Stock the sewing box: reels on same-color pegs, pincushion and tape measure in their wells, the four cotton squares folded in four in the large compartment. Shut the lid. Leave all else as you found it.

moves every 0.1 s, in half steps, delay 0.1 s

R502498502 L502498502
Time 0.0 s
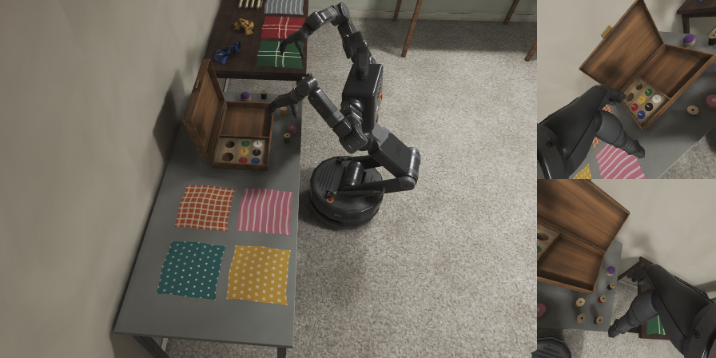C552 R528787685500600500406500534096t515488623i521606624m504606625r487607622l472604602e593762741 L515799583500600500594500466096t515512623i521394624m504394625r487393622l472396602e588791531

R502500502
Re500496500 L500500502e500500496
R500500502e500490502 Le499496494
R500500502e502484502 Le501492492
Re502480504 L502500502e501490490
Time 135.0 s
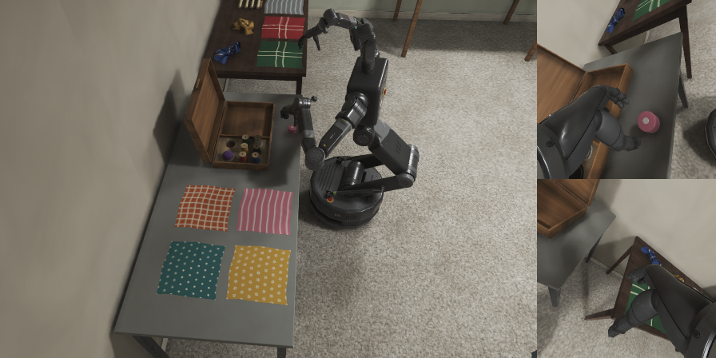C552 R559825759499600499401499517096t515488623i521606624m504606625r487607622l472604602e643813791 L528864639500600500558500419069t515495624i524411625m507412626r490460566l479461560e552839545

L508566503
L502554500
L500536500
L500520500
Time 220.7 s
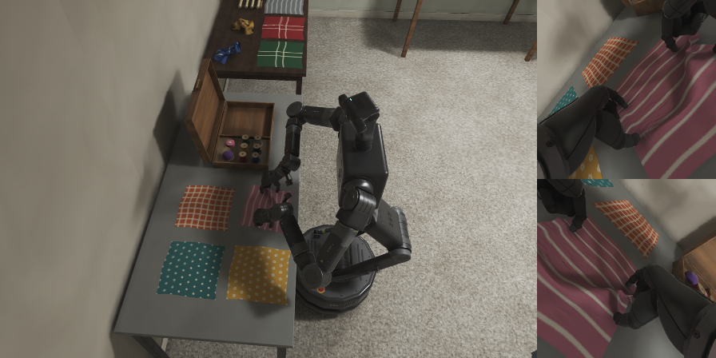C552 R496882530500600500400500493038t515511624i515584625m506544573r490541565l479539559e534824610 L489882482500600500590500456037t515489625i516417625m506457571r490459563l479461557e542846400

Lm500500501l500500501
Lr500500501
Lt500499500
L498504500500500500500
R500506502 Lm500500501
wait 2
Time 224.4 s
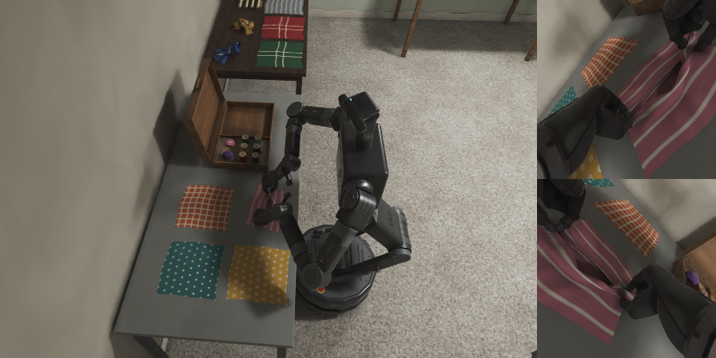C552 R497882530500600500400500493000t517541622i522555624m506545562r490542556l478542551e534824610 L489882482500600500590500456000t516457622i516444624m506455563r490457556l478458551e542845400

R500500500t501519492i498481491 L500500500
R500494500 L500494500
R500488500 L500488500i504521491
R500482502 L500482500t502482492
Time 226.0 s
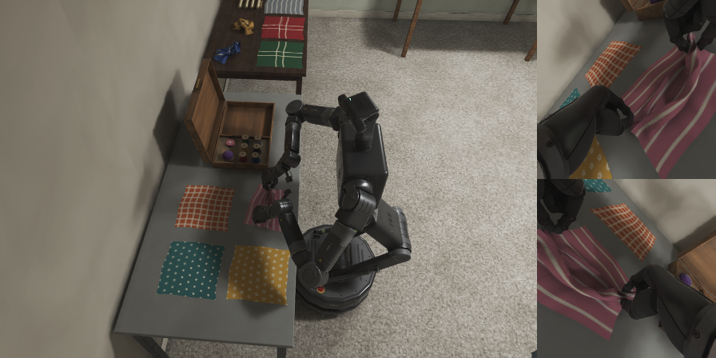C552 R496876530500600500400500493004t515533623i517561625m506544570r490540561l479539556e533822610 L488875482500600500590500456000t515457624i517447625m506457571r490460562l479460556e540844400

R496502500t501490501i498509500m500500502r500500502l500500504 Lt500498499i500503499m500500497r500499497l500500498
R494502501t500497500m500500502r500500502l500500502
R494504501m500500502r500500502 Lr500499500
R494504501i500499500r500500502
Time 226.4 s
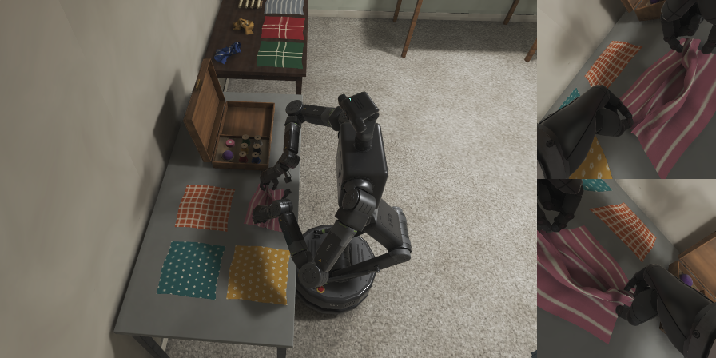C552 R495877530500600500400500493019t515524624i515570625m507544573r490540564l479539560e533822610 L488876482500600500590500456000t514458624i517446625m506457568r490459560l479460554e540844400

R494504501r500500502
R494502501
R496502500 Ll500500501
R496502500
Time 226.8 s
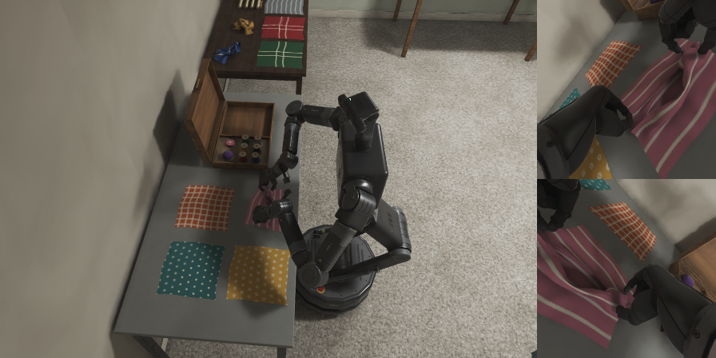C552 R493878530500600500400500493018t515524624i515569625m507544574r490540566l479539560e533822610 L488876482500600500590500456000t514458624i517446625m506457568r490459560l479460554e540844400

hold
hold
hold
R500494500 L502492500t501498499i500502499m500500501
R500488500 L500488500t501502500i500498500m500500503r500500502l501500502
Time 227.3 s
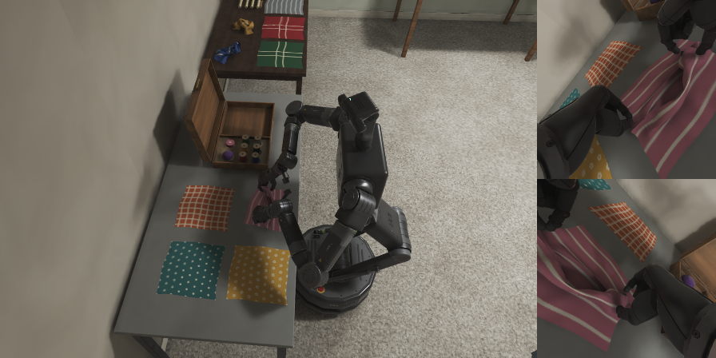C552 R493878530500600500400500493018t515524624i515569625m507544574r490540566l479539560e533822610 L488875482500600500590500456000t514458624i517446625m506457568r490459560l478460555e539844400

R502478500 L494482503t500508500i499494500m500500505r500501505l500500502
R502472502 L486482505500498500500t500509500i499493500m500500505
R502466502 L476488506m500500502r500501503l500500502
R498462500 L467500507500496500500m500500501
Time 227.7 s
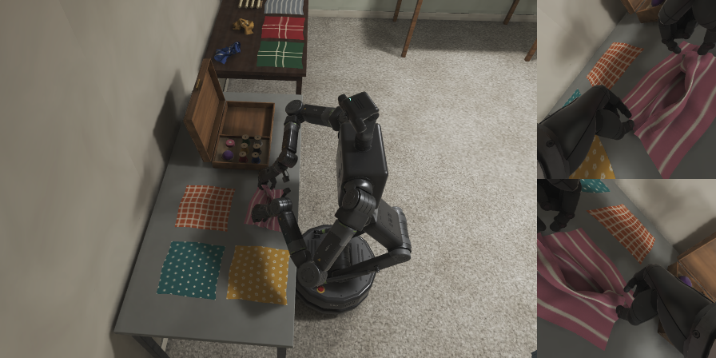C552 R493874530500600500400500493018t515524624i515569625m507544574r490540566l479539560e532820610 L486872483500600500590500457002t515466624i516441625m506457573r490460565l478460557e537843402

R490466501500498500500 L463506510500496500500m500500501r500500501
R480474502500496500500 L463508510500496502500i499499500l500500501
R472490505500494500500e496482504 L461506510500496502500
R469500507500492500500 L463508510500494502500t500500501l500501501
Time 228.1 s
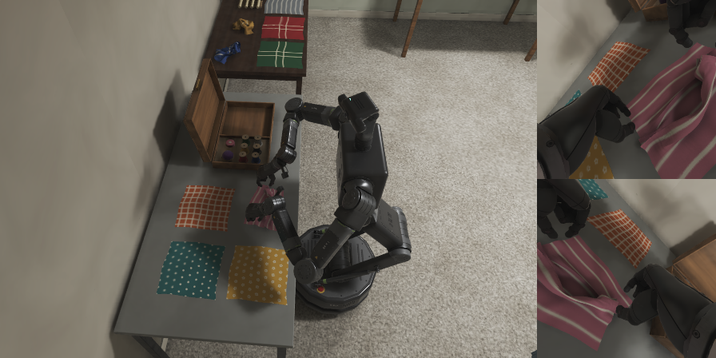C552 R490868530500600500400500491018t515524624i515569625m507544574r490540566l479539560e531817611 L479874485500600500591500459005t515467624i516439625m506457574r490460566l478460559e534844406

R471506507500492502500 L469506509
R474506504 L474504506500496500500
R484504502500498500500 L482502504t500499500l501500500
R492500501500498500500 L490500503
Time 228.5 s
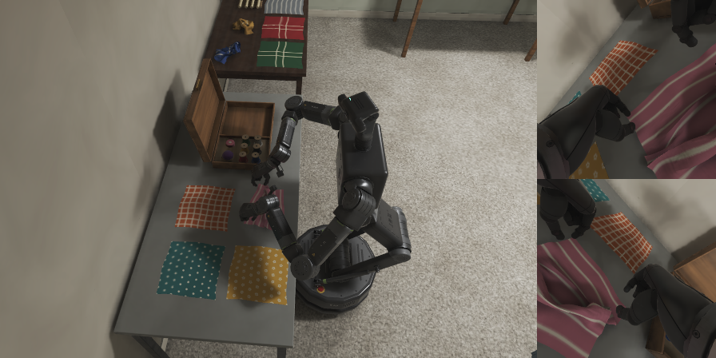C552 R484869532500600500401500487018t515524624i515569625m507544574r490540566l479539560e531816611 L472875486500600500593500462005t515467625i515439625m506457574r490460566l478461560e531844409

R496498500 L496500500
L500498500
hold
hold
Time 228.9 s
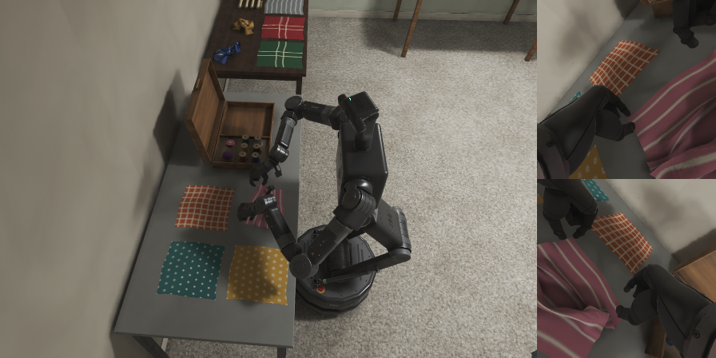C552 R483870532500600500401500487018t515524624i515569625m507544574r490540566l479539560e531816611 L471876487500600500593500462004t515467625i515439625m506457574r490460566l479461560e531844410

R502500500500500502500 L502498500500500502500
R500500500500500504500 L502498502502500504500
R496502502499500506500 L500500502503500506500
R494504503499500508500 L500500502503500508500
R492508503499500510500 L498500504503500508500
